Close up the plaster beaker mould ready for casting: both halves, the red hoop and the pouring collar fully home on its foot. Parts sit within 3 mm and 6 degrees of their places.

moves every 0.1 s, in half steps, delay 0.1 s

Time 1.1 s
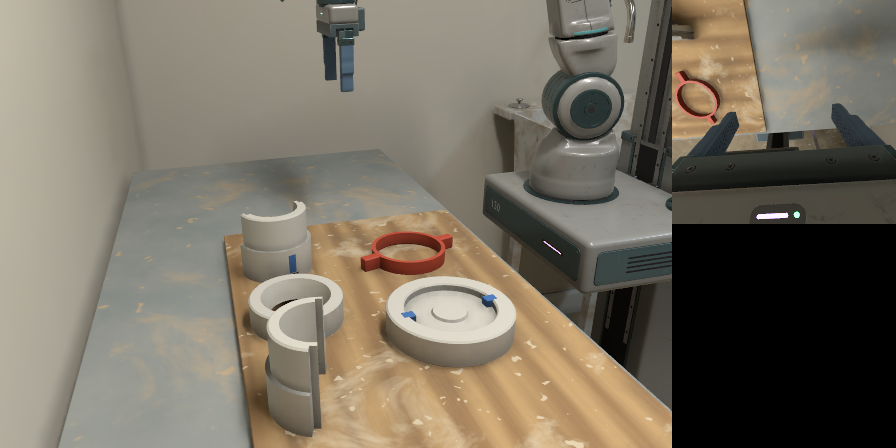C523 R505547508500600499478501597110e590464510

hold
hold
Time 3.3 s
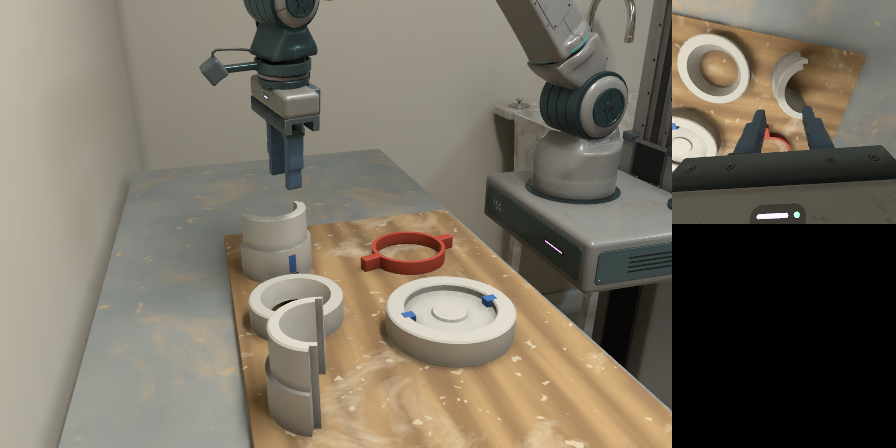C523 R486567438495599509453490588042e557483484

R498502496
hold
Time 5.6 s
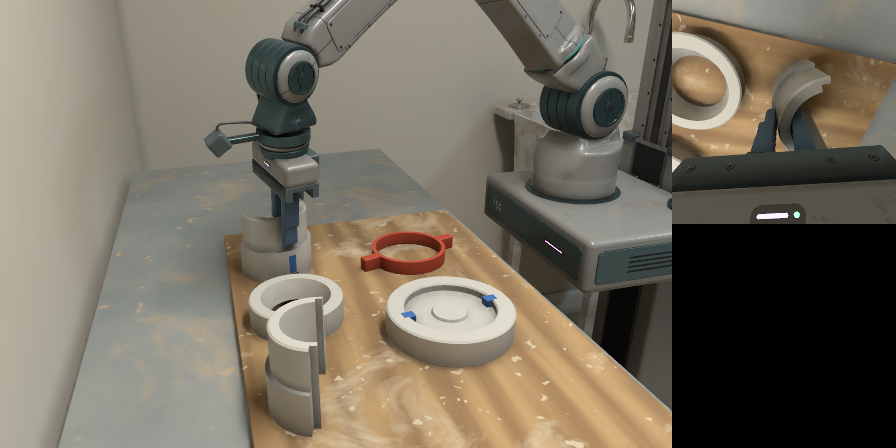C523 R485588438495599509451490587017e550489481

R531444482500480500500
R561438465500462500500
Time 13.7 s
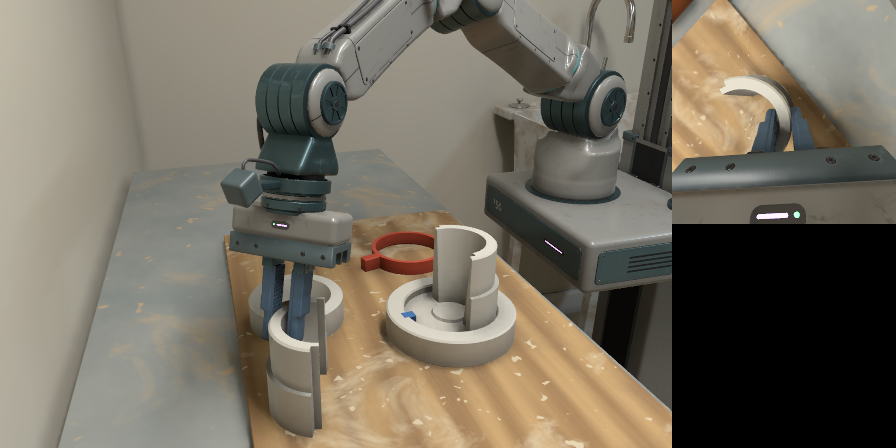C523 R490587375489596473408500540016e545508460

R535454530500490500500
R563456553500482500500
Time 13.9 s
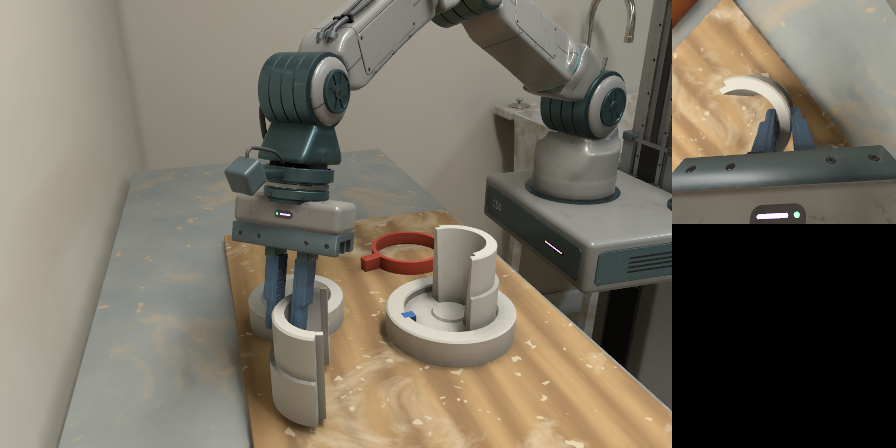C523 R491583376489596473408500538016e546506461

R581460566500476500500
R587466571500474500500e532422580
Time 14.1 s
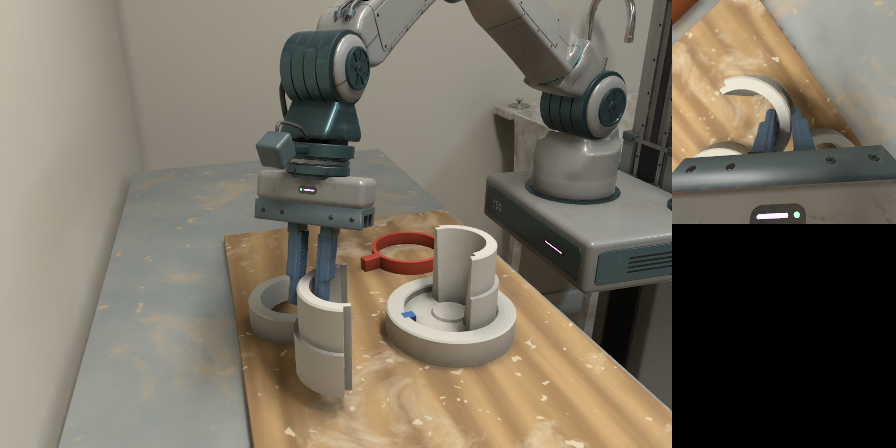C523 R498579382491596472405500531016e549499467

R587472571501474498500e535432577
R584476571500474497500
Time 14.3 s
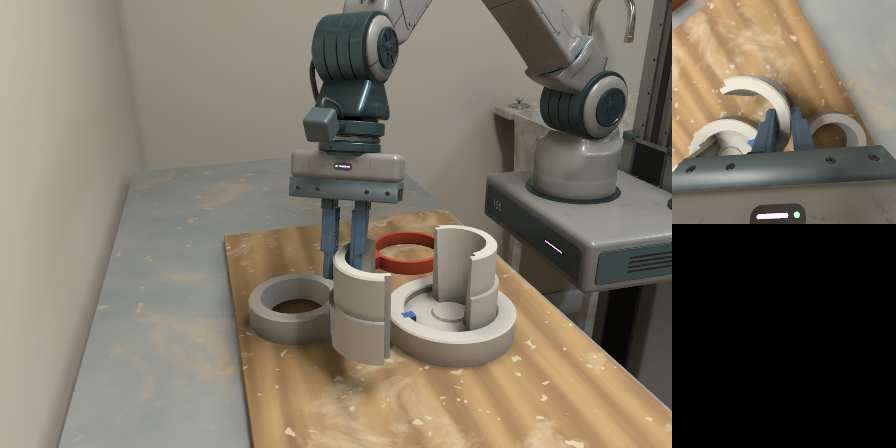C523 R507576389493596472403500523016e553490475

R576484562500476497500
R562496550501480498500
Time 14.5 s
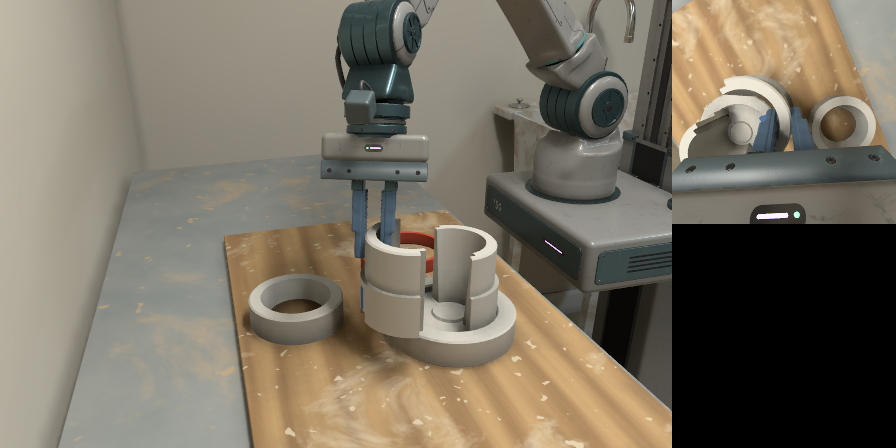C523 R516574396496596471401500514016e556484482

R540508531501488498500
R521516515
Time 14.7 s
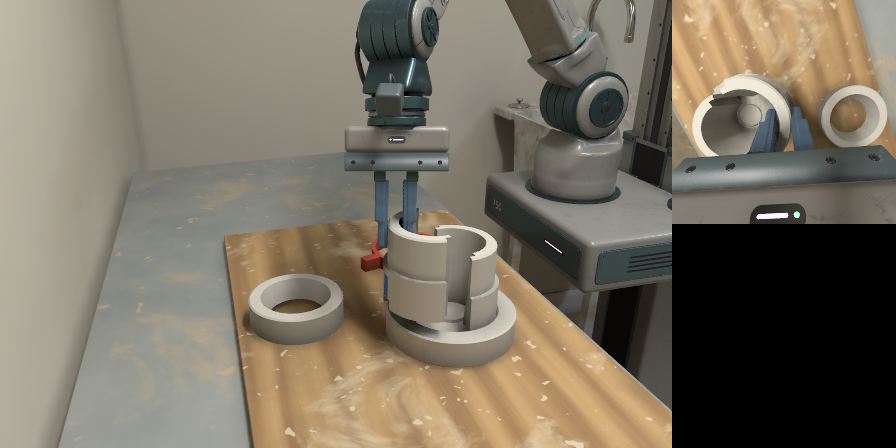C523 R521574400498596471400500508016e560480487

R505512507500498500500
hold
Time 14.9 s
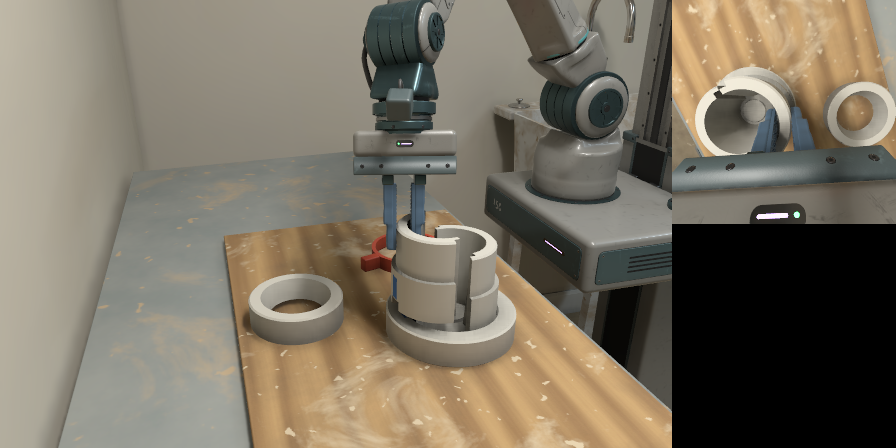C523 R523576402499596471400501507016e561479488

hold
hold
R500498500498500499500
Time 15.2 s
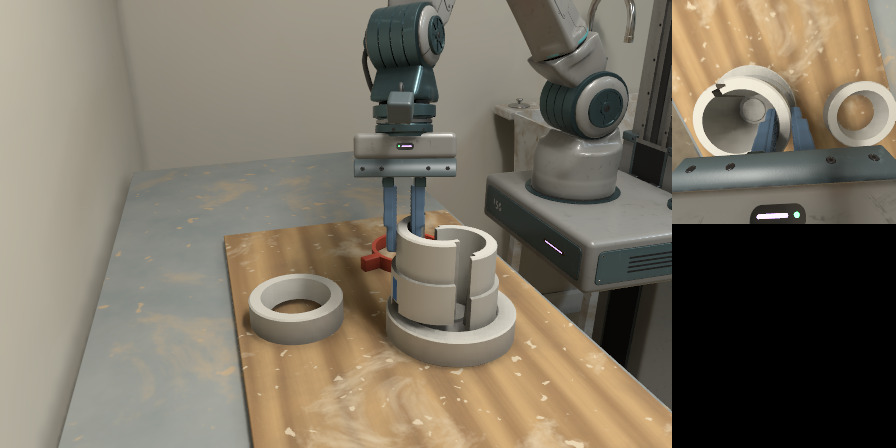C523 R523576402498596472400500506016e560479488

hold
hold
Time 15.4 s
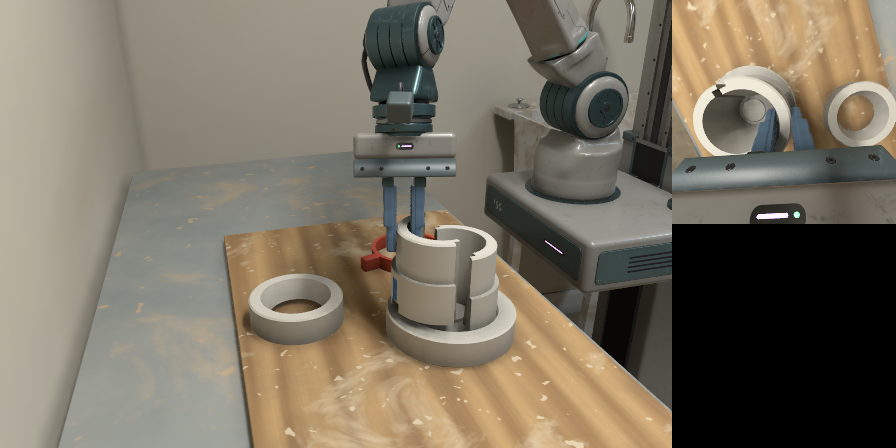C523 R523576402499596471400501506016e560479488

R503498500
R506500500
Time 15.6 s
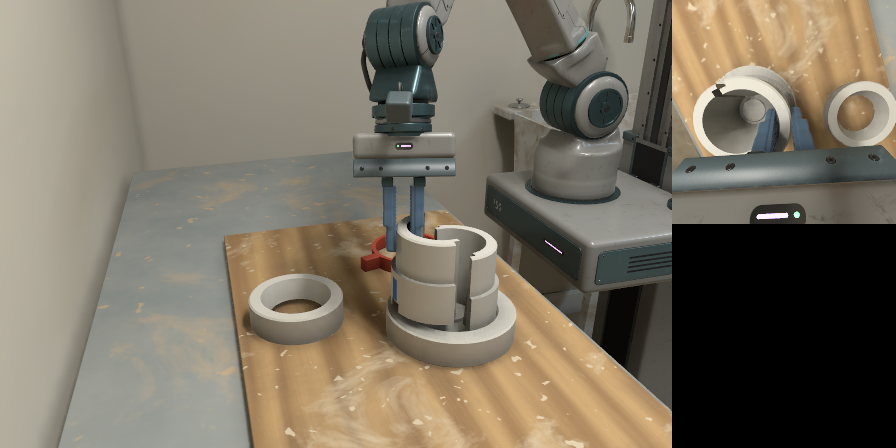C523 R523576402499596471400501506016e560479488

R510502501
R511502499
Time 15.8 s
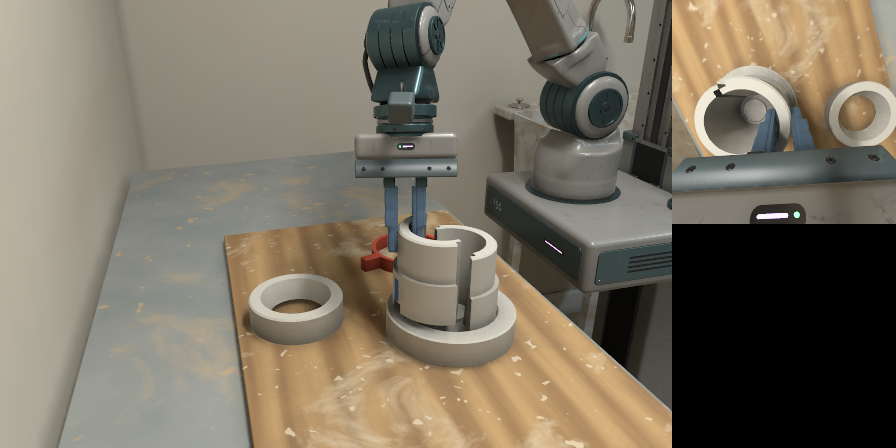C523 R523576402499596471400501506016e560479488

R513500500
R512500502
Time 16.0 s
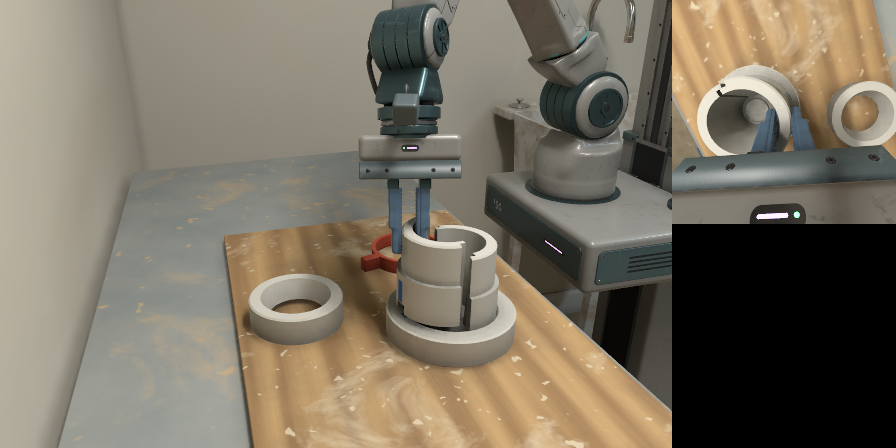C523 R524577402499596471400501506016e561479488

R510500503
R510500503
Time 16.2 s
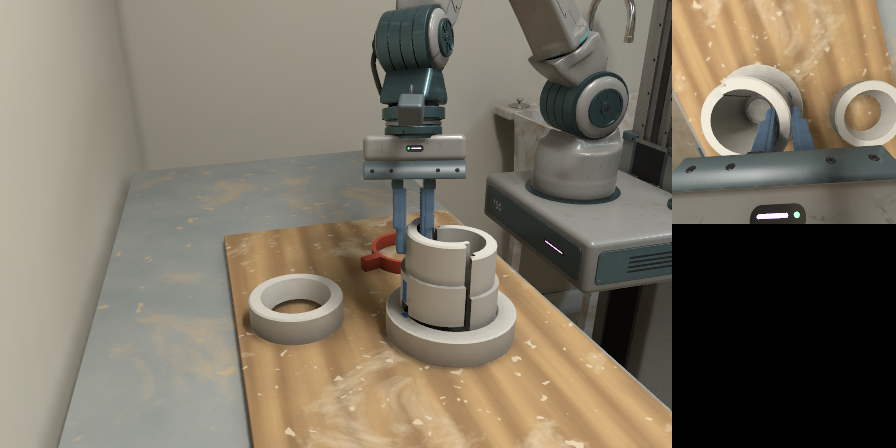C523 R526577402499596471400501506016e562479488

R509502502
R506506502
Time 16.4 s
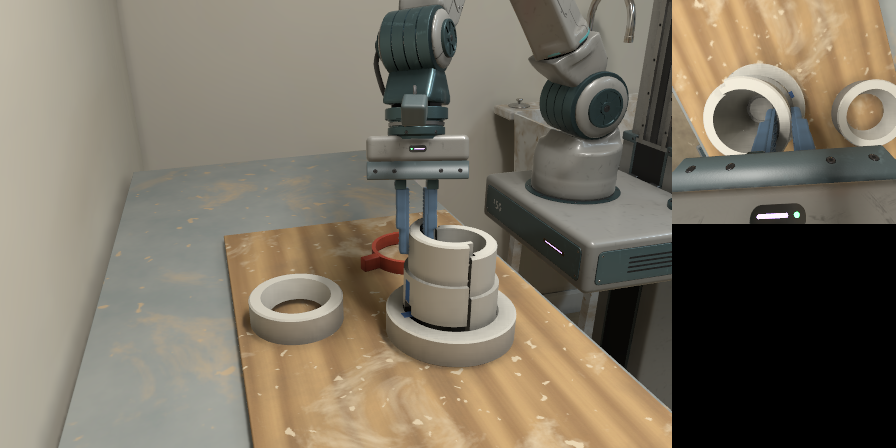C523 R527577402499596471400501506016e562478488

R503510500
R500510500
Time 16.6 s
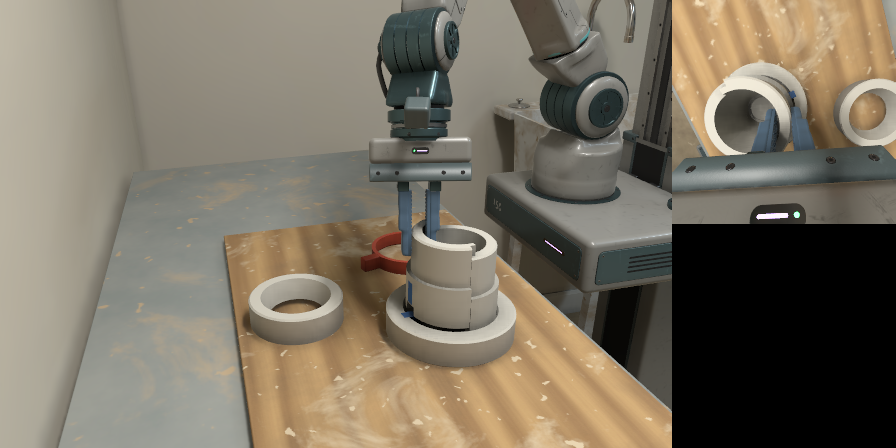C523 R527578402499596471400501506016e562478488

R500510500
R499510502
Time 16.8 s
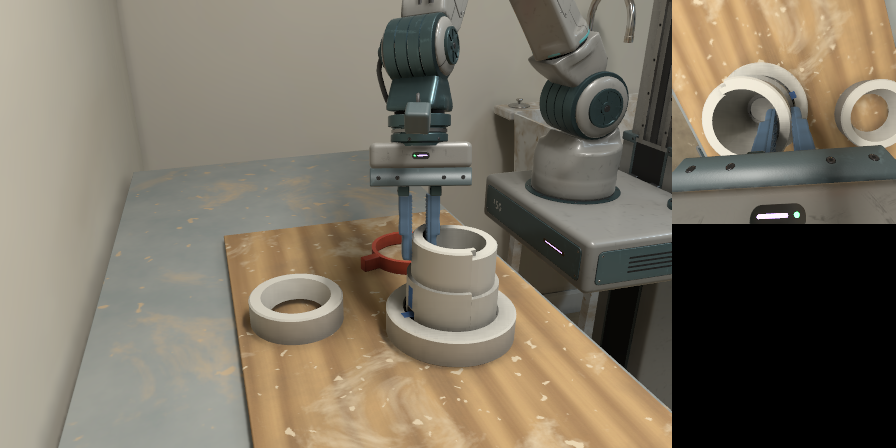C523 R527579402499596471400501506016e562479488

R500510500
hold
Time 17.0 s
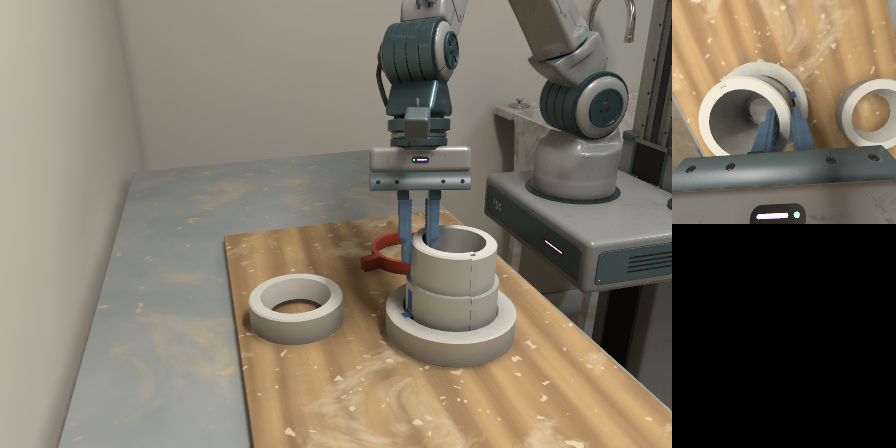C523 R527581402499596471400501506016e561479487

hold
R500502500500500500518
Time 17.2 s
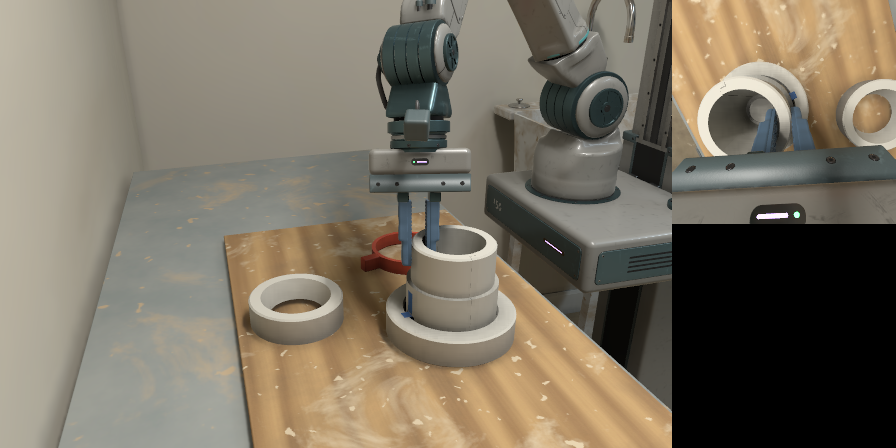C523 R527581402499596471400501506016e561479487

hold
hold
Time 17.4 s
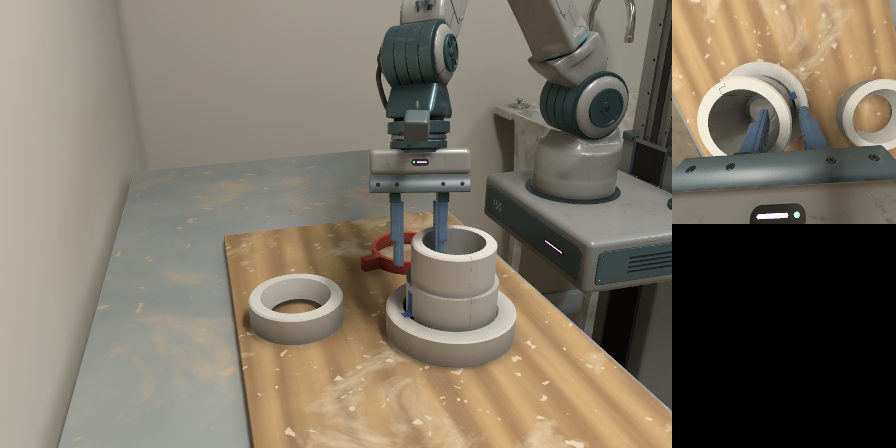C523 R527581402499596471400501506034e561479487

hold
R500482506
R500460513
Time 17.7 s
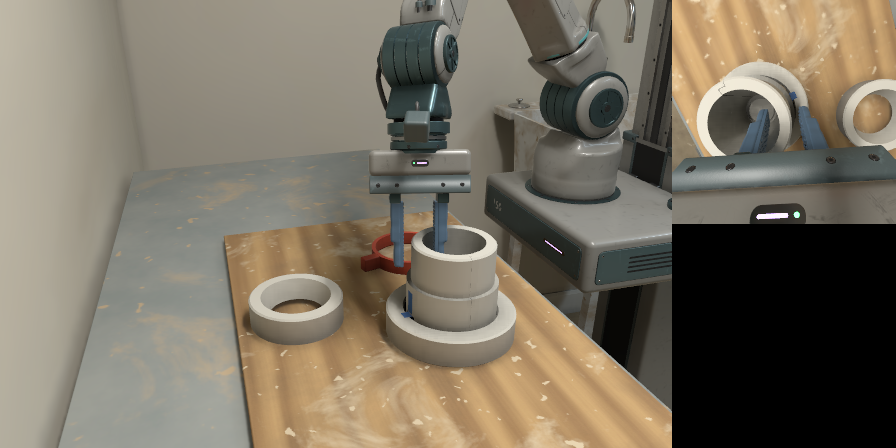C523 R527581402499596471400501506034e561479487

R497432531503506500500
R494420550506516500506
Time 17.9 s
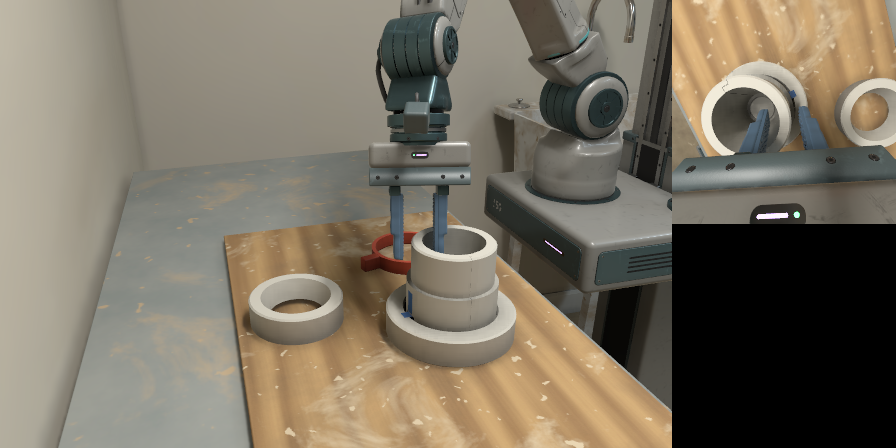C523 R527578403499596471400501506034e562478489

R482444577511540499500
R473488597517562496500
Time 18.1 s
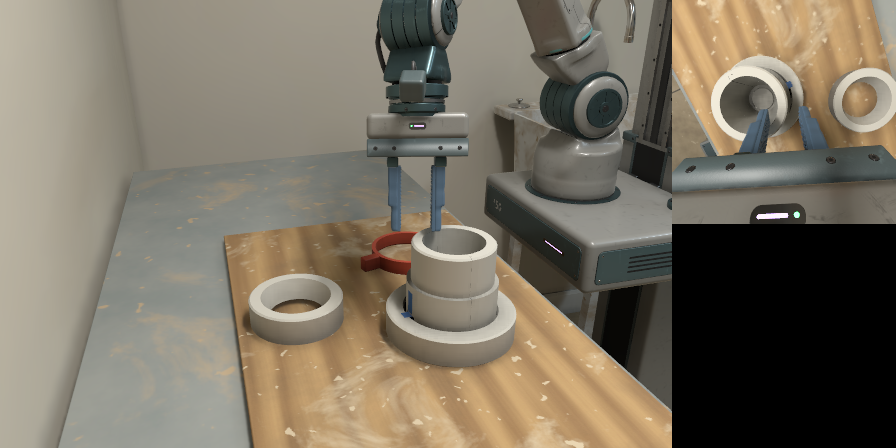C523 R526570408498596473401501511034e568474492

R466540602519576493500
R466572597519578490500
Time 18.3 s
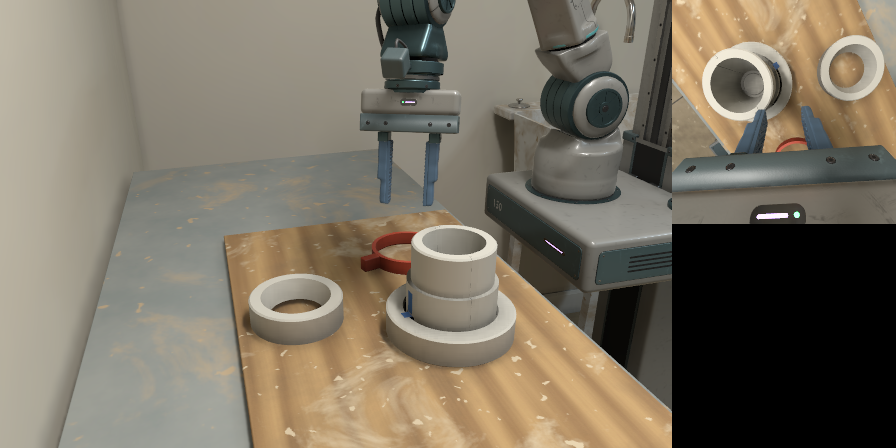C523 R524567417494598479405501531040e573471494

R468588588519576487500
R471586580517570486500
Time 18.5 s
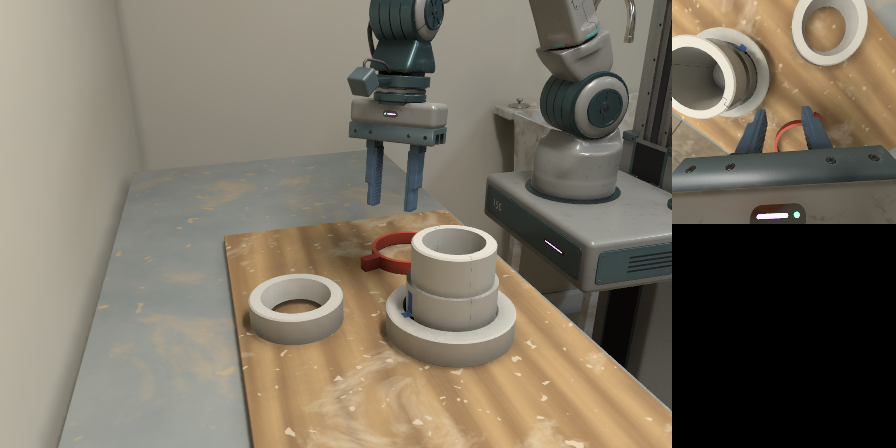C523 R520574427493599487417501556040e573471493

R476576566513558488500
R483564551509546492500
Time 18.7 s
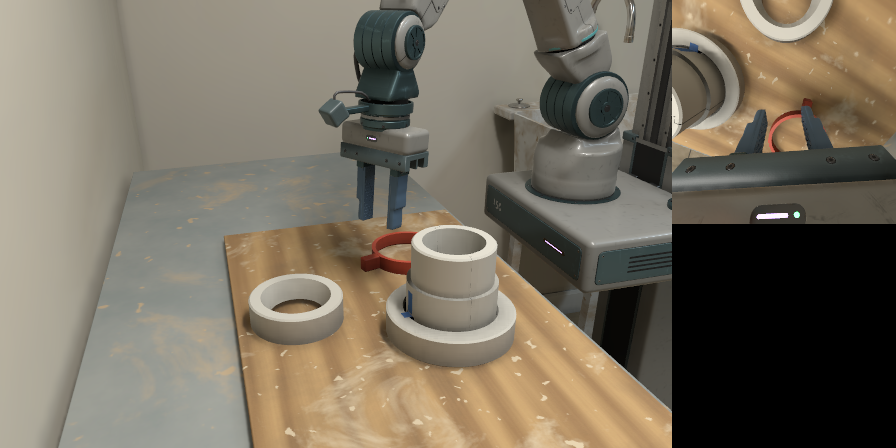C523 R517583435496600495434501575040e569474491

R490548531505528494500
R497532516503514497500
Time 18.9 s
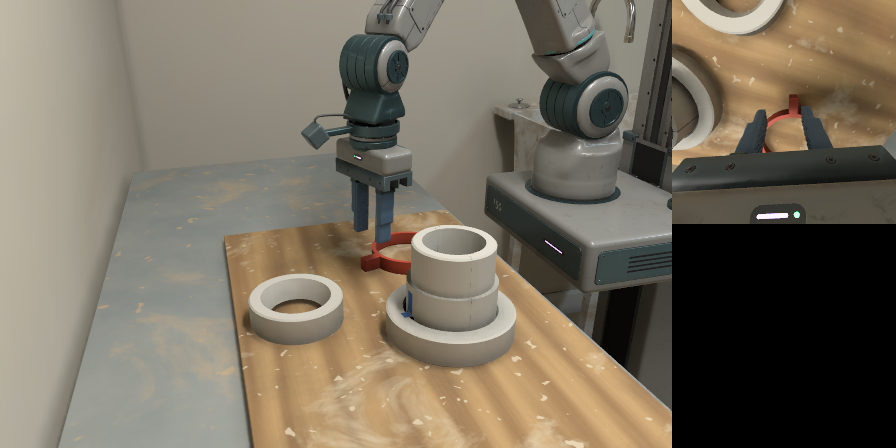C523 R515590441499600499447500585040e565476490

R498516506
hold
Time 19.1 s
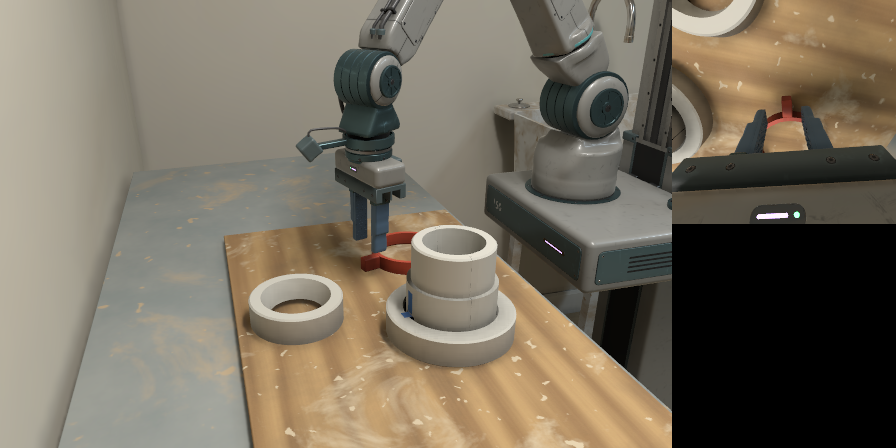C523 R515594443500600500453500588040e563477489

R500500500500500500500
hold
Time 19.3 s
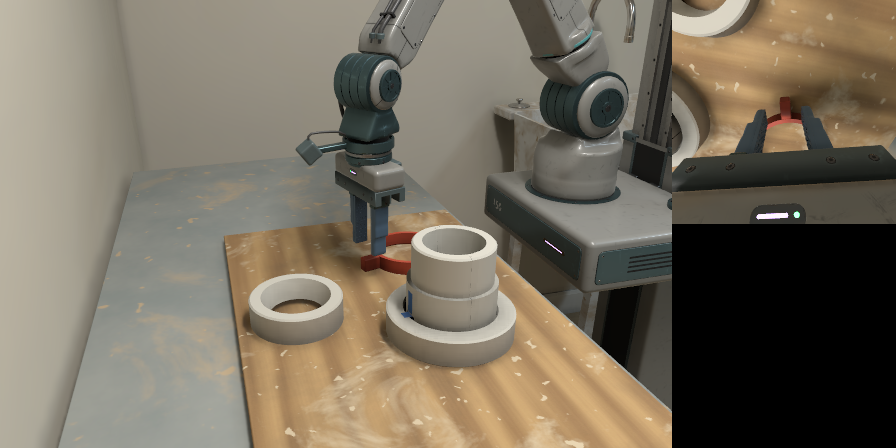C523 R515594443500600500453500588040e563478489

hold
R500512503
R500524503
R500534503
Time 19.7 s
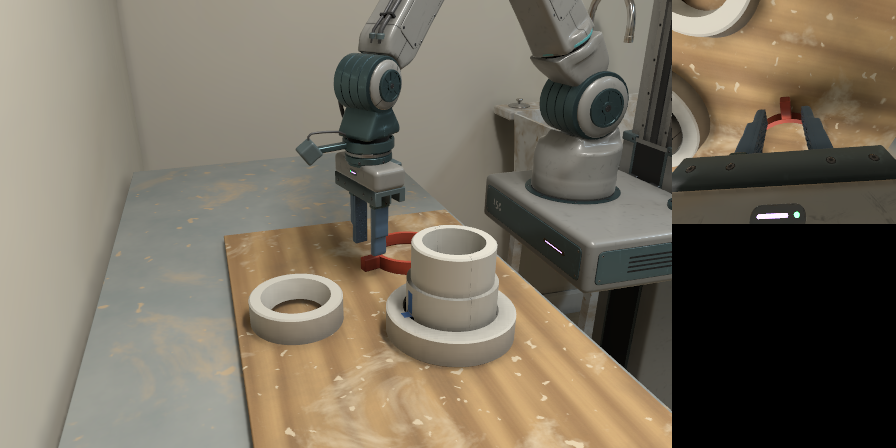C523 R515595443500600500453500588040e562478489

R500534500
R502528501
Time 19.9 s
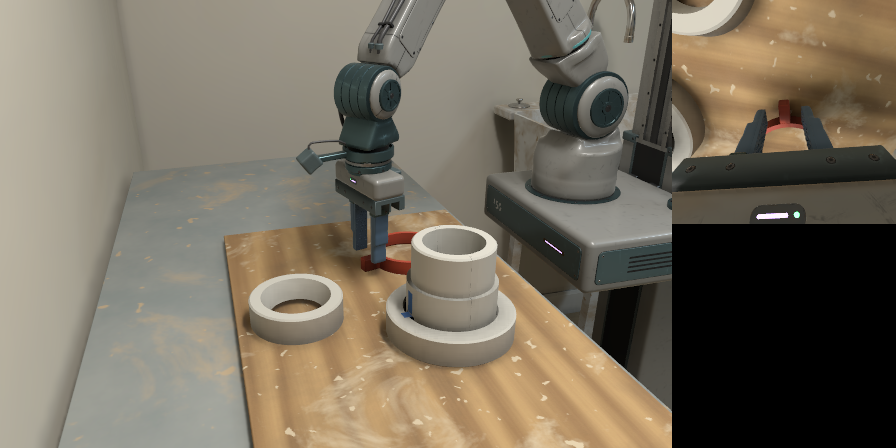C523 R515598443500600500453500588040e561479488

R500520500
R500510500
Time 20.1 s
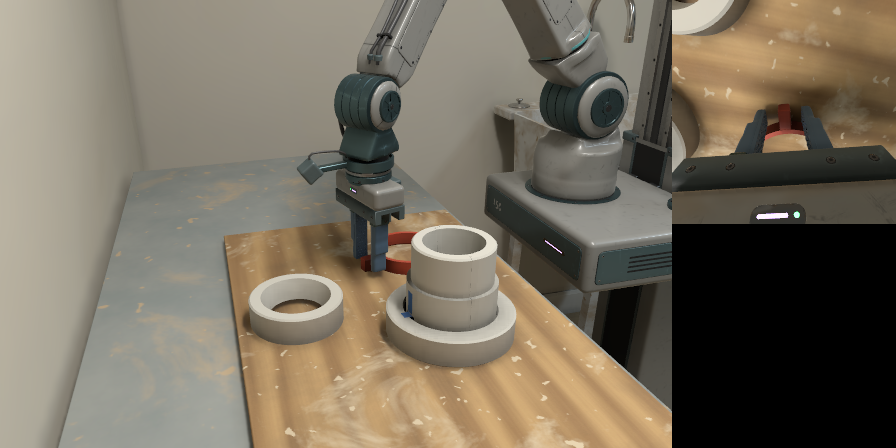C523 R515602443500600500453500588040e559480487

hold
hold
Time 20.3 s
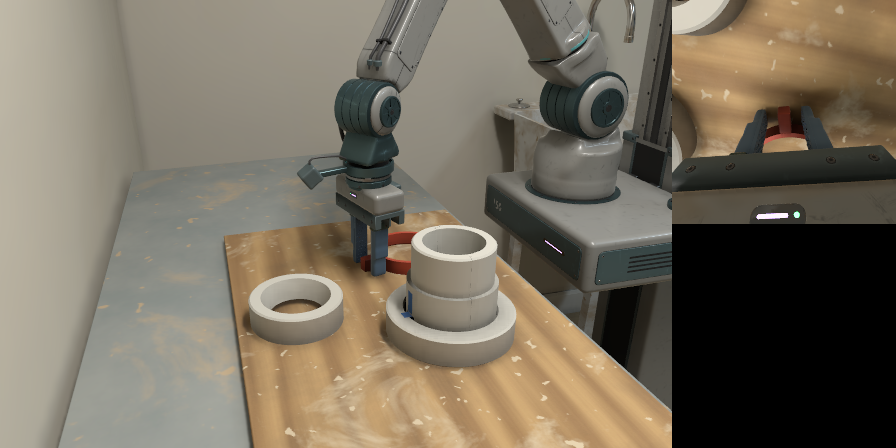C523 R515603443500600500453500588040e558481487

R500498500500500500460
hold
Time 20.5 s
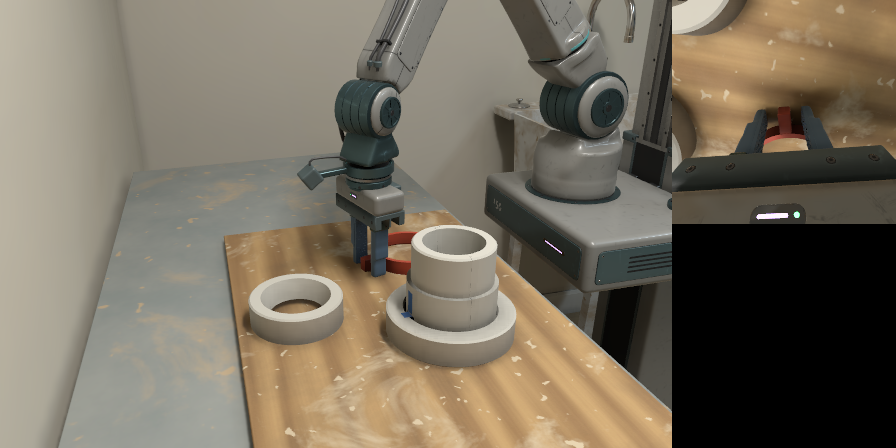C523 R515603443500600500453500588040e558481487

R500500500
hold
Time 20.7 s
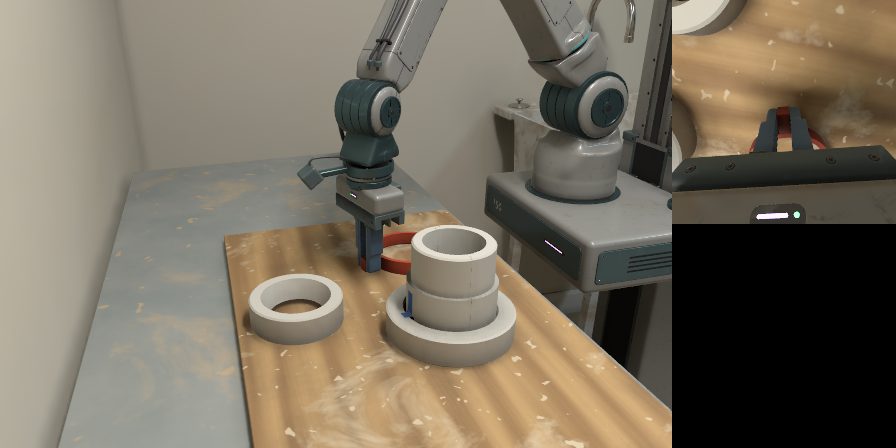C523 R515603443500600500453500588013e559481487

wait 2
R500482500
R501462498
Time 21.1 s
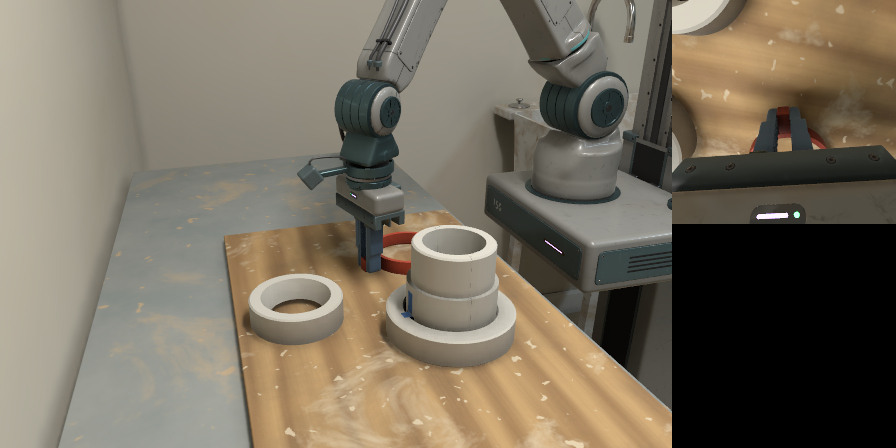C523 R515603443500600500453500588013e558481487

R504430493500496500500
R509410484500490500500
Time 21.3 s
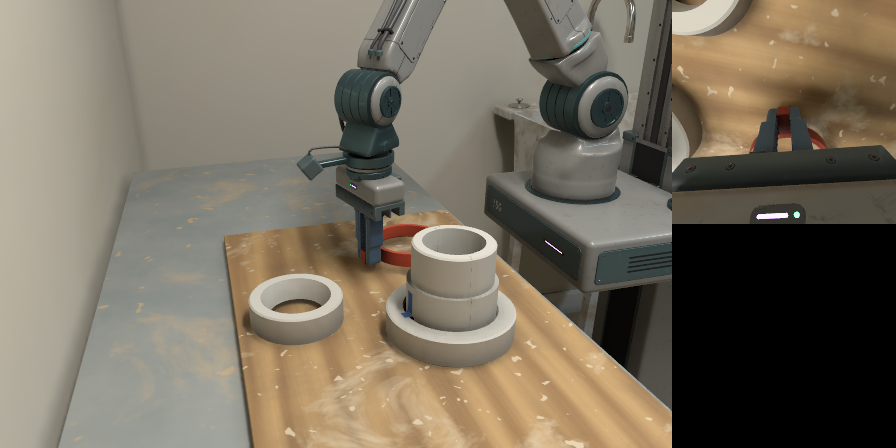C523 R515598443500600500453500588013e560479488

R514396465500478500500
R524398447500466500500
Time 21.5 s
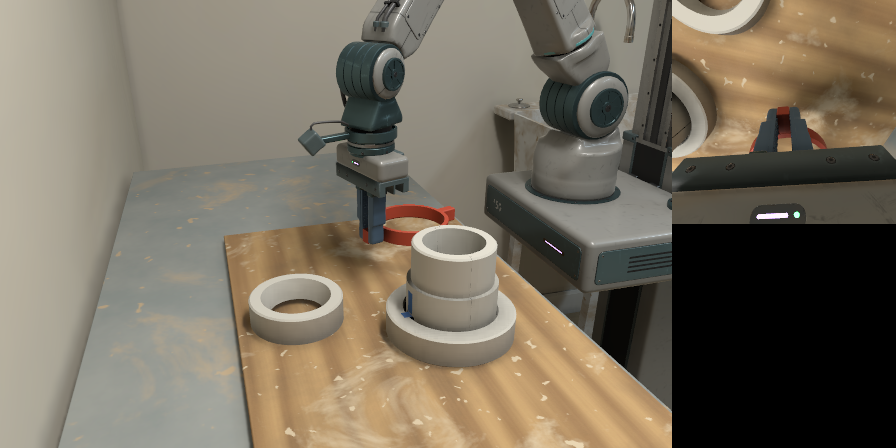C523 R516588441500600500449500586013e565476490

R533412423501452498500
R542430407501440498500
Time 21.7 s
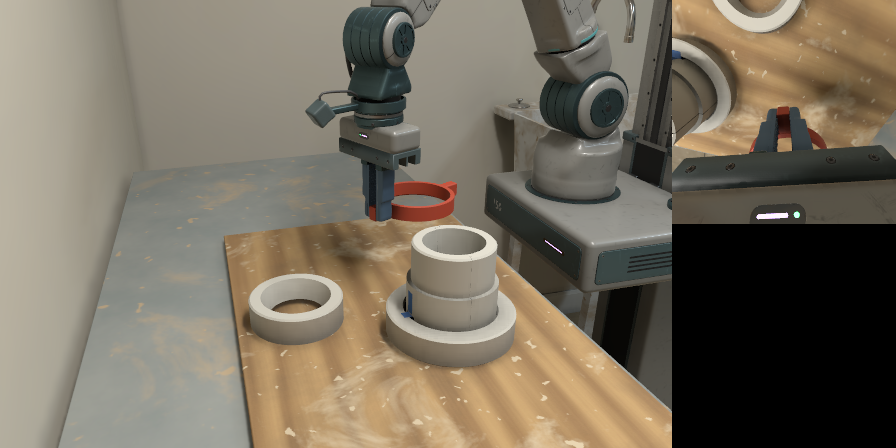C523 R519578435500600500438500578013e569474490

R546452395501432498500
R549468389498430499500e482518466
